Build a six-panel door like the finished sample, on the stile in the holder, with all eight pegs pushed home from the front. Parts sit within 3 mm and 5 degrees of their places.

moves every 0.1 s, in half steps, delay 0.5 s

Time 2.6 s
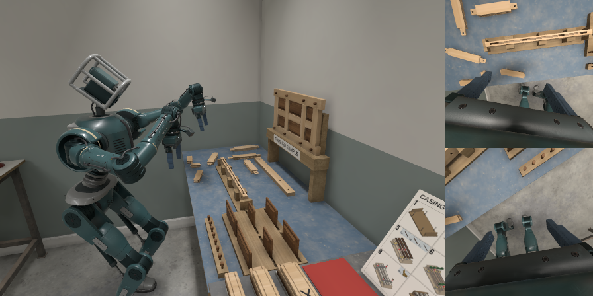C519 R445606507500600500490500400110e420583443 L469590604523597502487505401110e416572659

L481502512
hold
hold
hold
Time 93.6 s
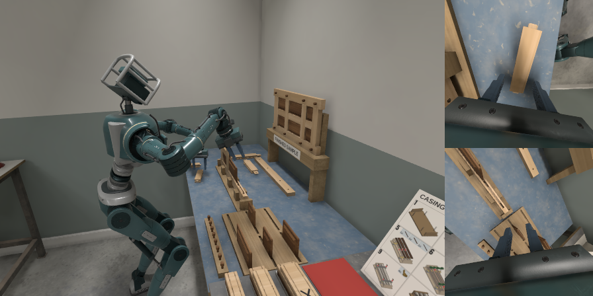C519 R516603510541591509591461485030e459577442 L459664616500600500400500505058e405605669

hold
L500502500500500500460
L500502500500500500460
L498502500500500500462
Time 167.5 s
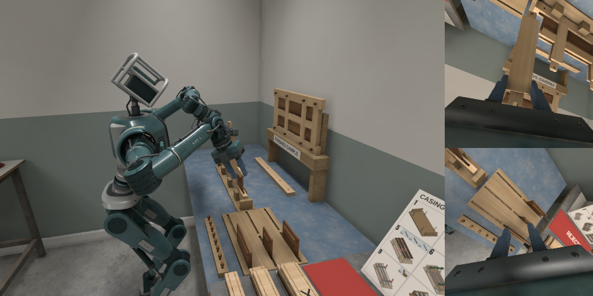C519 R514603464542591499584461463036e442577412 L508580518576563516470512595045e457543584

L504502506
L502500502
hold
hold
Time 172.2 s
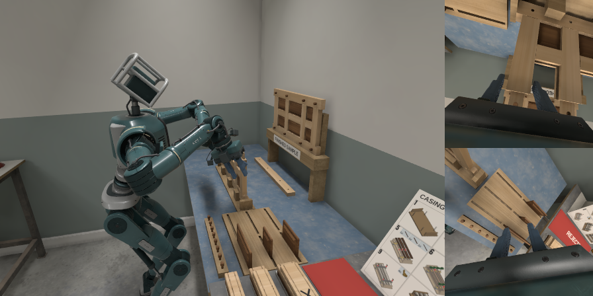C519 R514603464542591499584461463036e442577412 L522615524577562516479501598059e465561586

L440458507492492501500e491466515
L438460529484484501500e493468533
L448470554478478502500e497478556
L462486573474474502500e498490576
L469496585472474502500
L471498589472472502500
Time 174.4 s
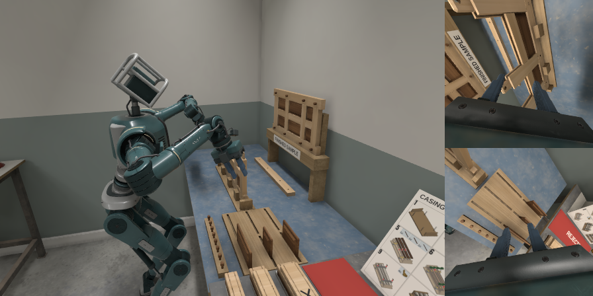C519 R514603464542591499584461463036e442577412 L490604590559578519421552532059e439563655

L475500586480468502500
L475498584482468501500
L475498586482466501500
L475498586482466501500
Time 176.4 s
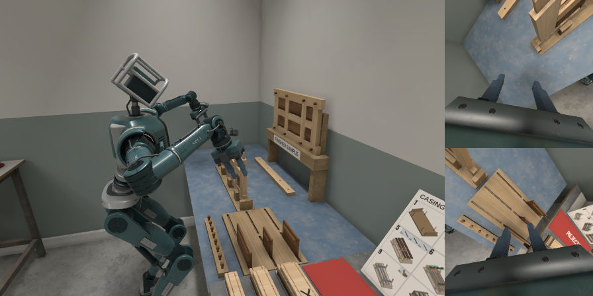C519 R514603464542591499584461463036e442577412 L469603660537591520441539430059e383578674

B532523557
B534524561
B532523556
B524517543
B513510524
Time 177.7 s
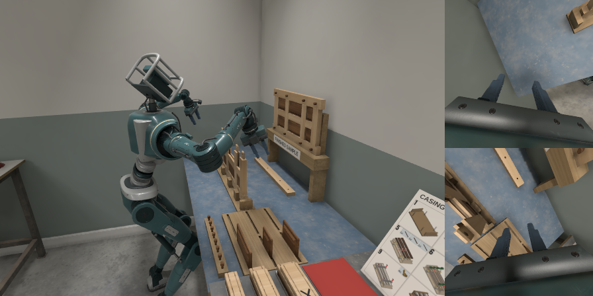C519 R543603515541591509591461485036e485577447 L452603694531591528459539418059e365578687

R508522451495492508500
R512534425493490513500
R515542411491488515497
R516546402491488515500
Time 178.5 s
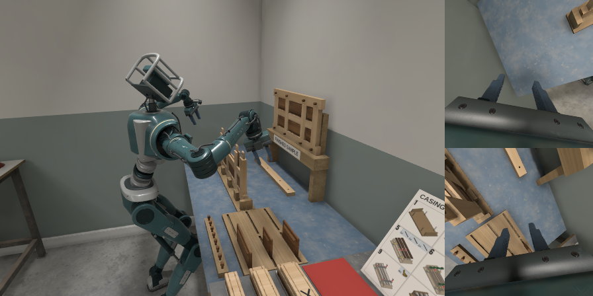C519 R545610501533594508594468493038e479582444 L452603694531591528459539418059e365578687

R516544400493486515500e496510500
R518544402493486515500
R518544402493486515500
R516546402493486517500
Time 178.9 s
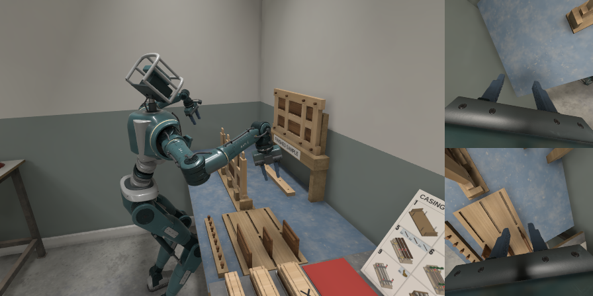C519 R549619480521598505598479504038e474586441 L452603694531591528459539418059e365578687

R517548408495488514500
R513550437495492510500
R507550467496494506500
R503536490
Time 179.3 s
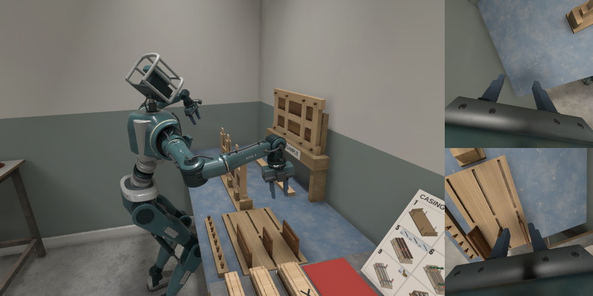C519 R552628459509600503599491514038e475586442 L452603694531591528459539418059e365578687

R502520498
R500510500
hold
hold
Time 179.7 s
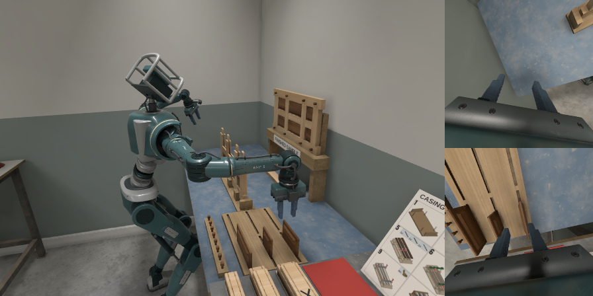C519 R555639445500600501598500521038e479583444 L452603694531591528459539418059e365578687

hold
hold
R514506503498500500500
R524516504
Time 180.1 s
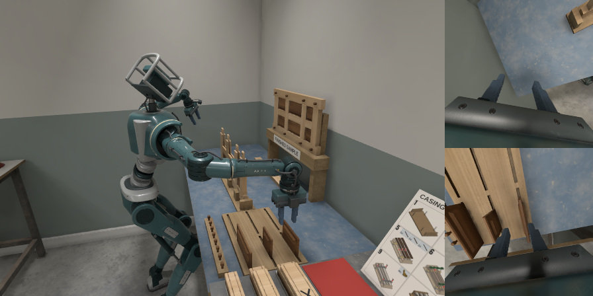C519 R555642445500600500598500522038e479583444 L452603694531591528459539418059e365578687

R520536502498500502500
R508554499
R502562500
R500560500500500498489
R500544500
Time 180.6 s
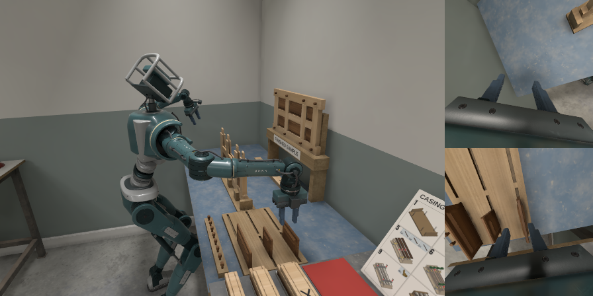C519 R557643445500600499598500521038e482582445 L452603694531591528459539418059e365578687

R500526500
hold
R500502500
hold
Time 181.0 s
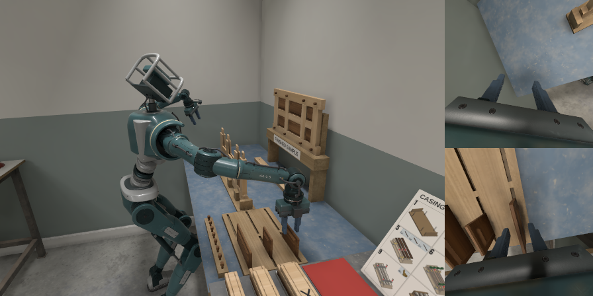C519 R558655445499600499598501521036e486582448 L452603694531591528459539418059e365578687

R500500500500500500473
hold
hold
hold
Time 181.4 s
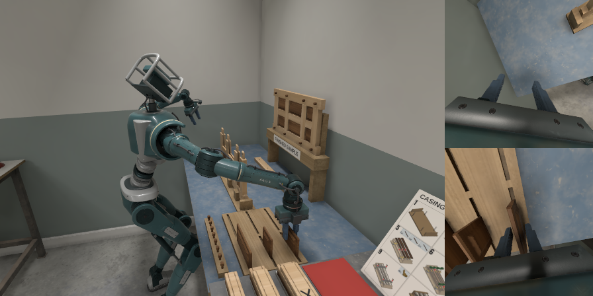C519 R558659445499600499598501521027e486582448 L452603694531591528459539418059e365578687

hold
hold
R500492500
R500476500
R500458500
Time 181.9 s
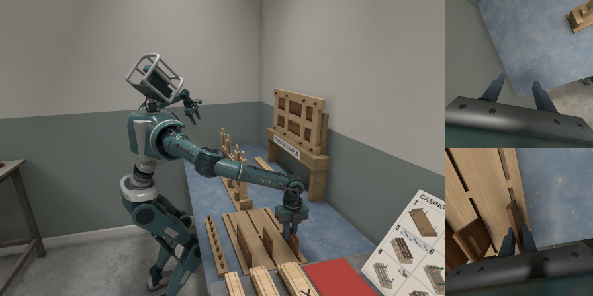C519 R558659445499600499598501521015e486582448 L452603694531591528459539418059e365578687

R500442500
R500444500
R500462500
R500482500
R500492500
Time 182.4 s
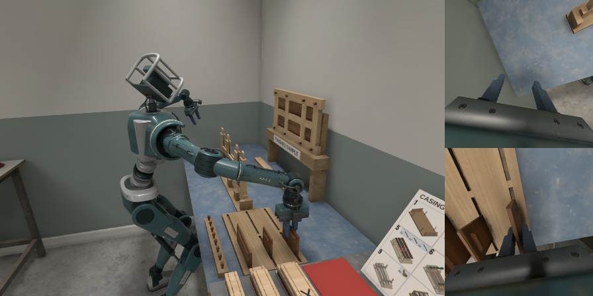C519 R558654445499600499598501521015e485582447 L452603694531591528459539418059e365578687

hold
hold
hold
R498488506
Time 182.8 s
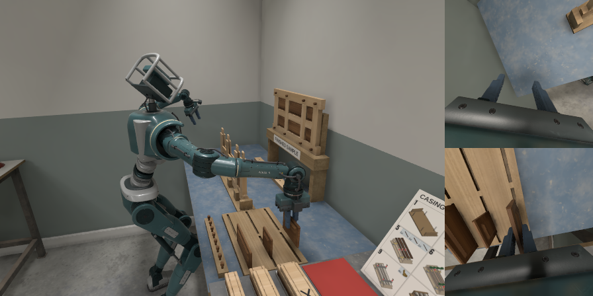C519 R558646445499600499598501521015e484582446 L452603694531591528459539418059e365578687

R495472512
R492454525
R489440535
R486422547
R480412556
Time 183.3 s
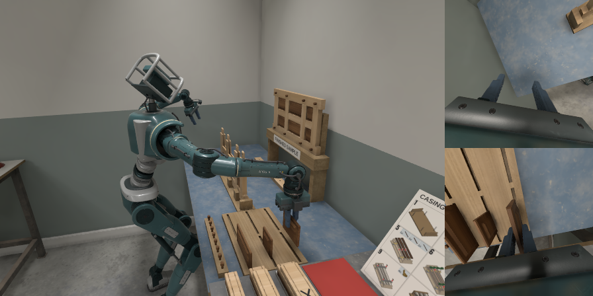C519 R558645446499600499598501521015e484582446 L452603694531591528459539418059e365578687

R478416570
R474426580
R473440590
R470448597
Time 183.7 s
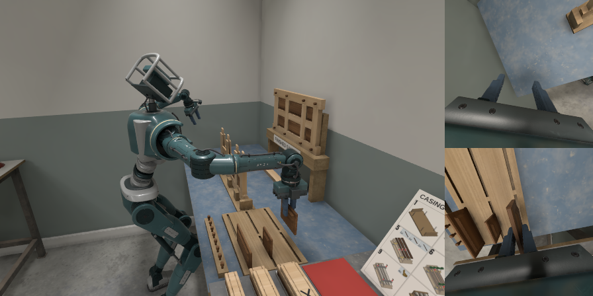C519 R556633452500600499598501521015e481582445 L452603694531591528459539418059e365578687

R468456601
R468462603
R468466605
R468468605e530474524
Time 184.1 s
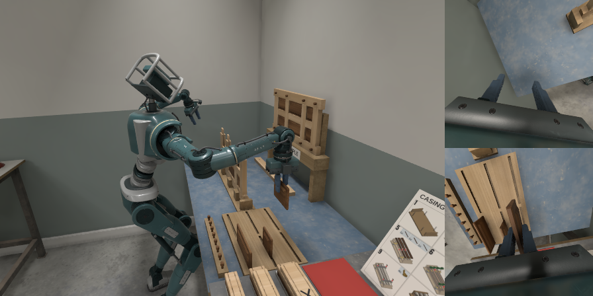C519 R551617469500600499598500521015e482581445 L452603694531591528459539418059e365578687

R467472607e532466527
R466474605
R467476607
R469476607
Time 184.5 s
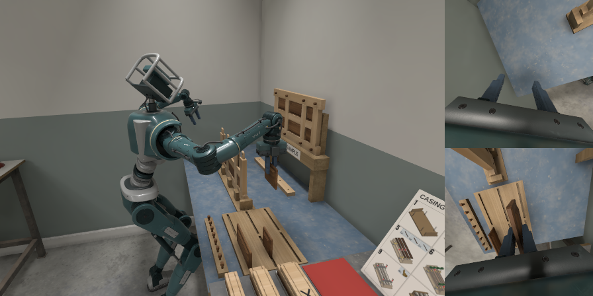C519 R544609490500600498598500521015e487577448 L452603694531591528459539418059e365578687

R469478607
R467480607e541458557
R467480607e537454561
R467480607
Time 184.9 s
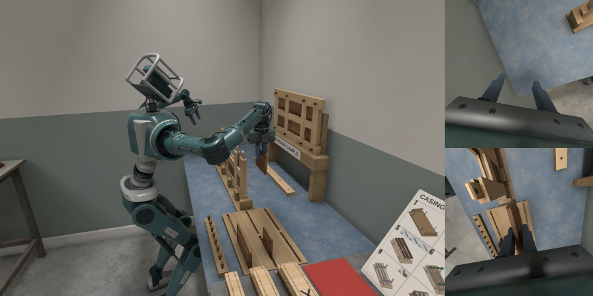C519 R537603512500600499598501521015e494570455 L452603694531591528459539418059e365578687

R466480605
R469480607
R469480607e525458586
R467480607
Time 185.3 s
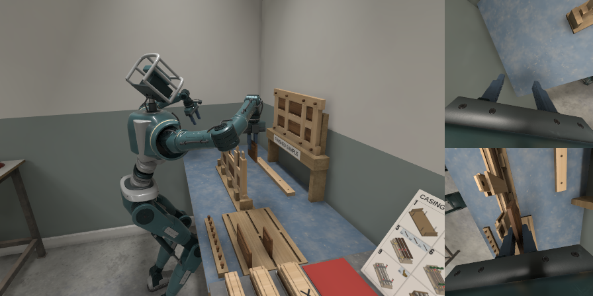C519 R530598534500600499598501521015e503561467 L452603694531591528459539418059e365578687

R466478605
R466480605
R468478605e502470596
R466478605e494470599
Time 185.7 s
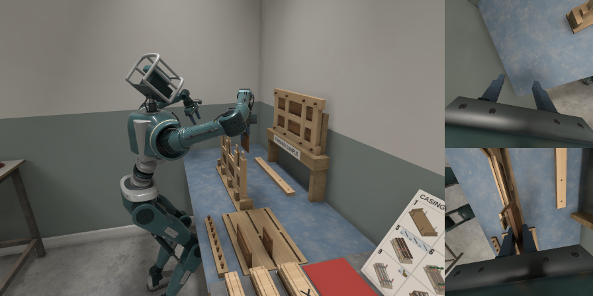C519 R523595556499600499598501521015e510553485 L452603694531591528459539418059e365578687

R466476605e488476599
R466476605e482482602
R468472605e474484602
R470470601e468486599
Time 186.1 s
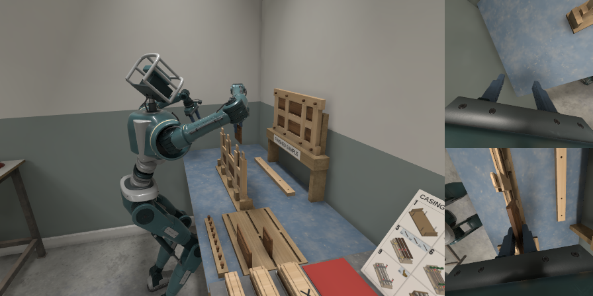C519 R516590579499600499598501521015e512547505 L452603694531591528459539418059e365578687

R473474584e467490585
R479482566e469494565
R489498537
R495512514
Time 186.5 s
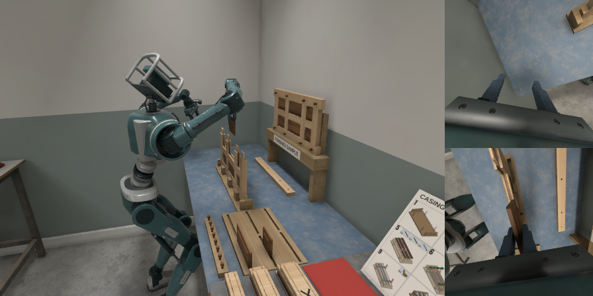C519 R509585601499600499598501521015e508542527 L452603694531591528459539418059e365578687

R500514502502500500500
R502508500
hold
hold
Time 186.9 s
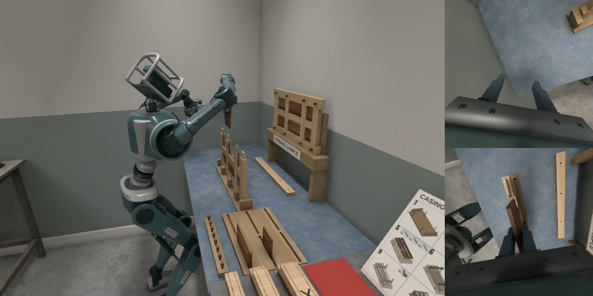C519 R505582615500600499598501521015e502541542 L452603694531591528459539418059e365578687

hold
hold
hold
R488514497500500498500
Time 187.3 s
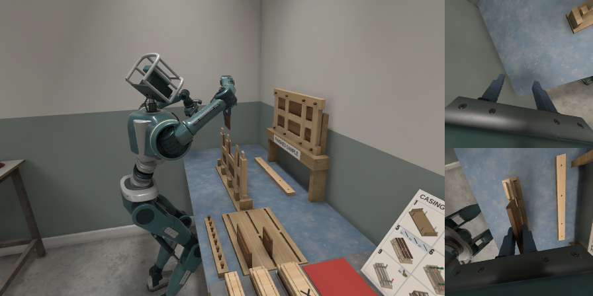C519 R505584615500600500598500521015e503542542 L452603694531591528459539418059e365578687

R477528494500498496500
R482528495
R494518498
R500518500
R500524500
R500536500
R500540500
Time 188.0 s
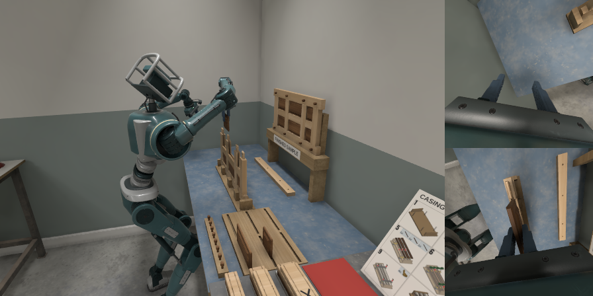C519 R502587615502600500598498522015e504542540 L452603694531591528459539418059e365578687

R500534500
R500522500e502502500
R500516500
R500518500
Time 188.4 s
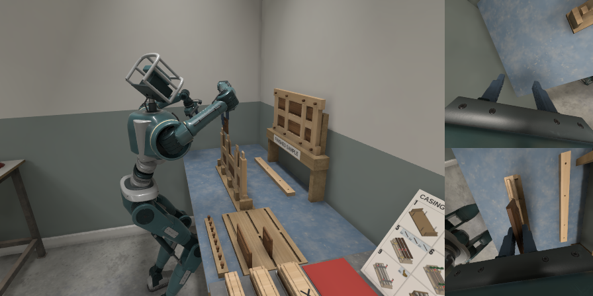C519 R501592615502600499598499522015e505545540 L452603694531591528459539418059e365578687

R502518500
hold
R498498500
hold
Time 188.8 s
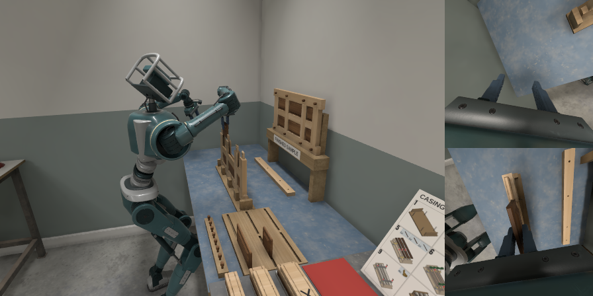C519 R502598615502600499598498522015e506546540 L452603694531591528459539418059e365578687

R500498500
hold
R500506500
R500518500
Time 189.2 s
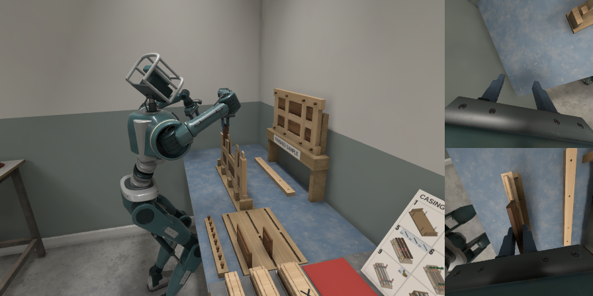C519 R502601615501600499598499522015e507547540 L452603694531591528459539418059e365578687

R500546500
R502578500
R500582500e512532505
R500550500
R500522500
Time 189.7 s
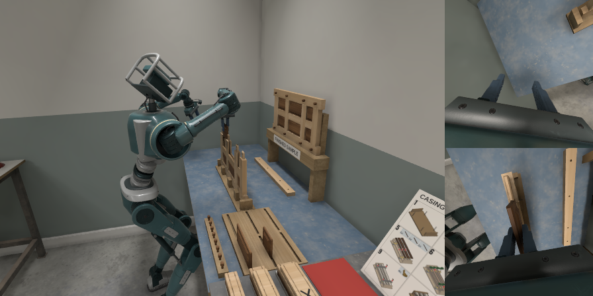C519 R501601615501600500598499522015e507548540 L452603694531591528459539418059e365578687

R502512500
R502514500
R502512500
R502510500
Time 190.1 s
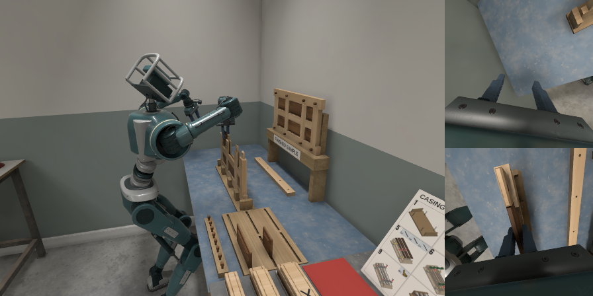C519 R501615615501600499598499522015e509554541 L452603694531591528459539418059e365578687

hold
R500510500498500498500
hold
hold
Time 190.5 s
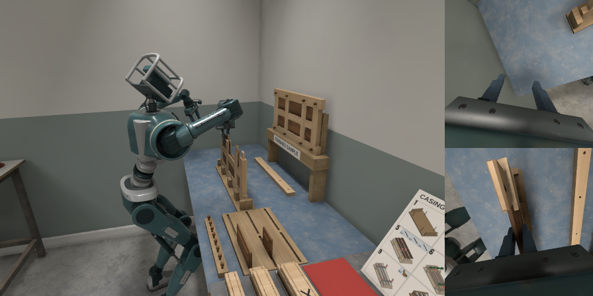C519 R501618615501600499598499522015e510555540 L452603694531591528459539418059e365578687

R502506500498500500514
R502504500498500500515
R500500500
hold
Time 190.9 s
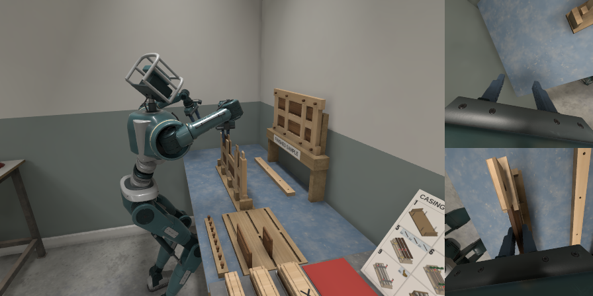C519 R501618615501600500598499521015e510555540 L452603694531591528459539418059e365578687

hold
hold
hold
R500480500
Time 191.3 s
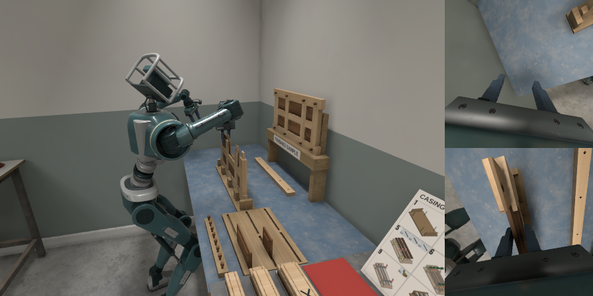C519 R502619615501600500598499521030e510555540 L452603694531591528459539418059e365578687

R500458500
R500432500502500500500
R500414500e484460495
R500404500e480456498
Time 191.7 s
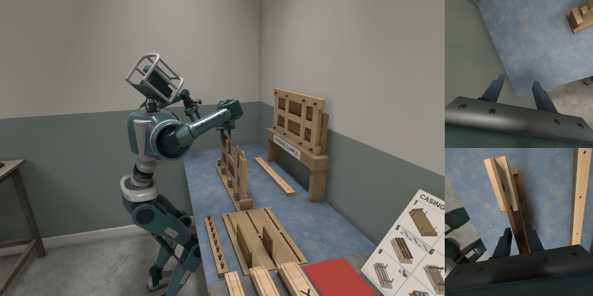C519 R501618615501600499598499521030e510555541 L452603694531591528459539418059e365578687

R498410500e478460502
R500446500
R500480500
hold
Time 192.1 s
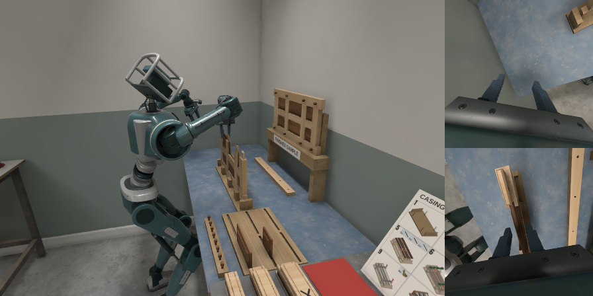C519 R502606615501600500598499521030e508550539 L452603694531591528459539418059e365578687

hold
B499500499
B494500490
B487502473
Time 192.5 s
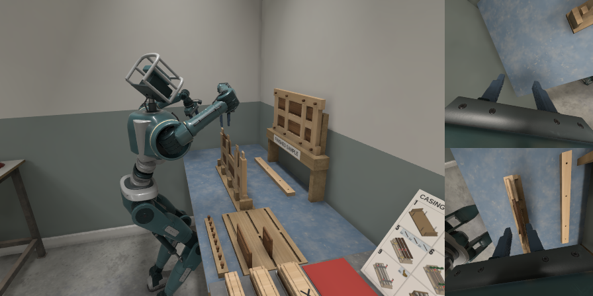C519 R501593615501600500598499522030e505544539 L452603694531591528459539418059e365578687

B478504455
B472505443
B469505438
B471505441
B477504452
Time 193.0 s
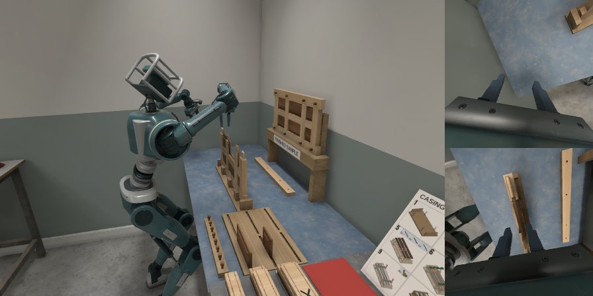C519 R501593611501600500598499518030e502544535 L455603692531591527457539419059e367578688

B485502470
hold
R502502500
hold
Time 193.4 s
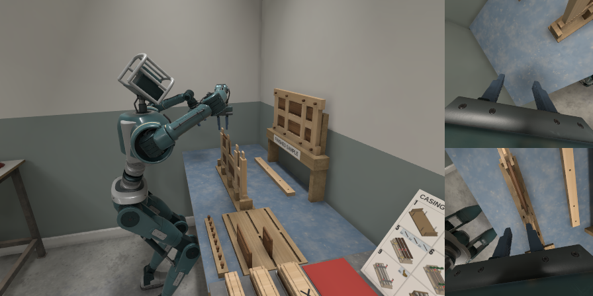C519 R497593590501600500600499501030e485544516 L465603678536591522443539428059e378578689

hold
hold
hold
hold
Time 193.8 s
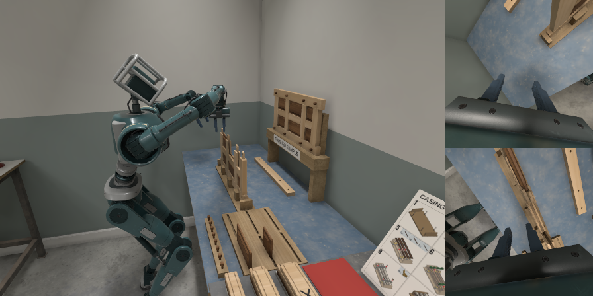C519 R495593584501600500600499496030e479544510 L467603673537591520440539431059e381578689

R502508474500498500508
R505516443500496500500
R511524413500496500500
R512528399500496500500e504512399
R511530391500496500500e495514394
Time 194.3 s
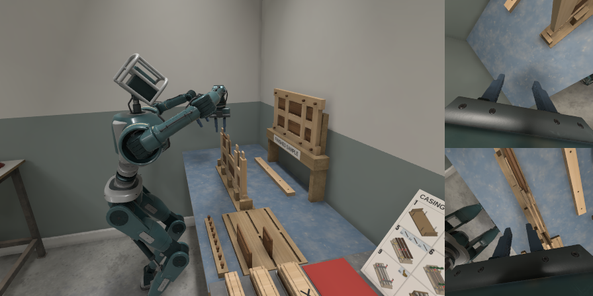C519 R495593584501600500600499496030e480544511 L467603674537591520440539431059e381578689

R511528389500494500500e489518395
R511530389500494502500e486526397
R513532389498494502500e478526401
R513532389498496500500
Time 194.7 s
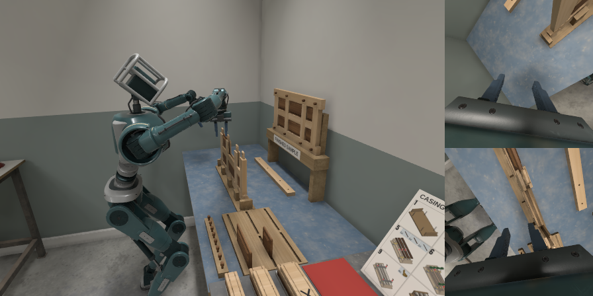C519 R497598568501600500600499499038e481547494 L467603674537591520440539431059e381578689

R511530389498496500500
R511530389498494500500
R513532389498494500500
R511532391500496500500e448536422
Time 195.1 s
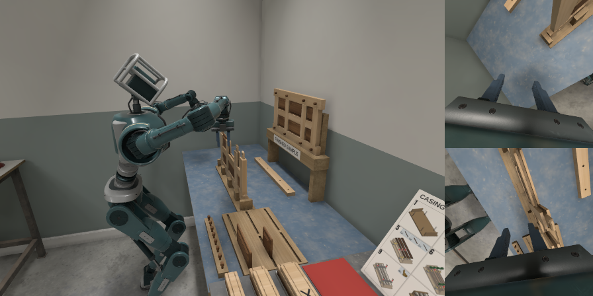C519 R499604545501600501600499503038e478551472 L467603674537591520440539431059e381578689

R511530389500496500500e444534430
R511528389500494500500e441536435
R511532389498494500500
R513532389498494500500
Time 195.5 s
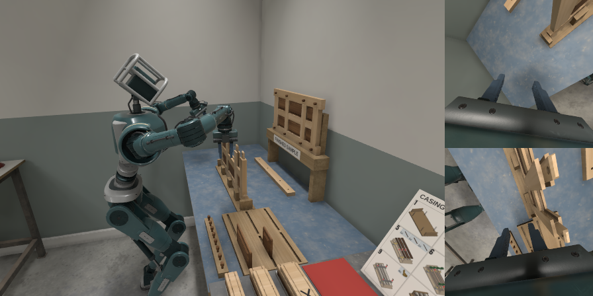C519 R502611521501600500600499507038e470560453 L467603674537591520440539431059e381578689

R513532389
R511530391498496500500
R511530391498494500500
R511530389500494500500
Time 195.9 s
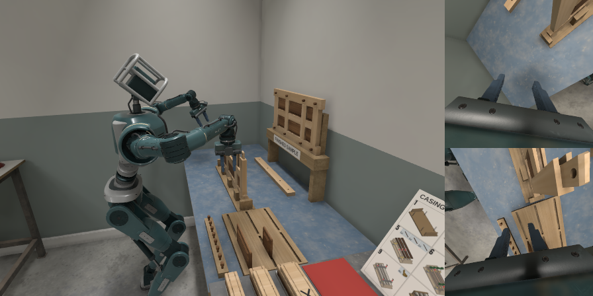C519 R504617498501600501599499511038e457568438 L467603674537591520440539431059e381578689

R511530389500496500500
R511532391498496500500
R513532389498494500500
R513534389
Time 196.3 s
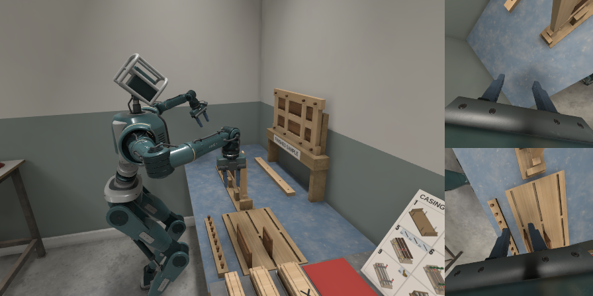C519 R507624475500600500599500515038e446575430 L467603674537591520440539431059e381578689

R512536397500496500500
R508542427500496500500
R505544459
R503536484498498498500
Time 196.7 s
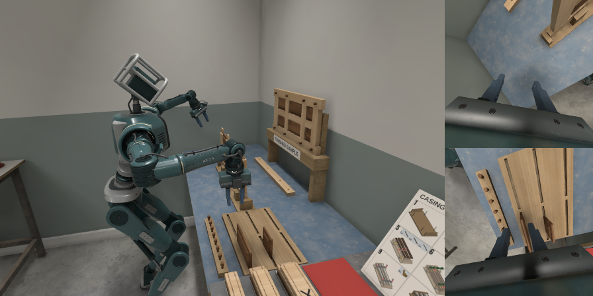C519 R509631451500600500598500518038e438580427 L467603674537591520440539431059e381578689

R502522496
hold
R500502502
hold
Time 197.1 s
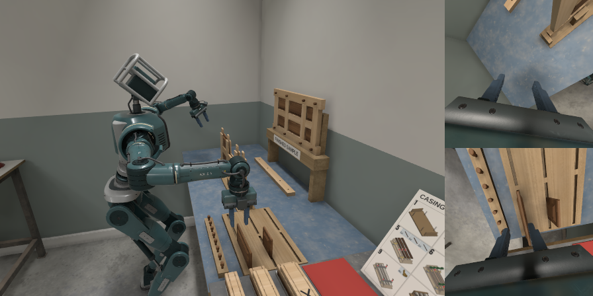C519 R511639435499600501598501521038e436581426 L467603674537591520440539431059e381578689

hold
hold
R514508503500500502500
R525516506
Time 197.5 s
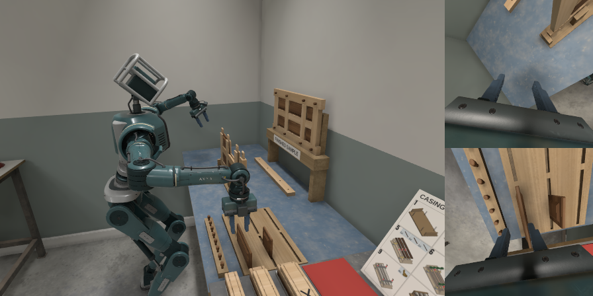C519 R511642435500600500598500521038e436581426 L467603674537591520440539431059e381578689

R520536504
R506552502e515498507
R500560500e512500505
R500558500500500500489e512500505
R500544500
